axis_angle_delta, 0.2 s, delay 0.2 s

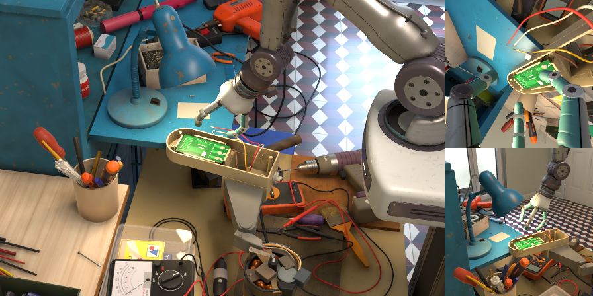R 435 -144 84, 45 -17 -88, -6 97 -22, 70, tips 0 -42 123, 36 21 124, -37 21 124. Camera 310 1024 1103, 7 -73 -68, -99 -13 4

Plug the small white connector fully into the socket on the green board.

position: -0.3 0.0 0.1; rotation: -0.66 -0.11 0.74 1.7; gripper: 6.0; thumb: 0.0 0.3 -0.1; index: -0.3 -0.2 0.0; middle: 0.3 -0.2 0.0
